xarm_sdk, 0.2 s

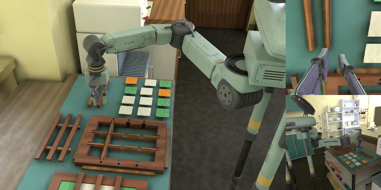R 749 -86 827, 0 0 -100, -100 -7 0, 21. Base. Camera 401 808 1557, 15 -79 -60, -98 -18 0
arm.set_servo_cartesian([749.3, -86.0, 827.3, 179.9, 0.1, -86.0])
arm.set_gripper_position(151)
base.move(0.0, 0.0, 0.0)

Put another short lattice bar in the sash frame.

arm.set_servo_cartesian([762.1, -121.3, 825.3, 180.0, -0.3, -86.0])
base.move(0.1, -0.1, 0.0)
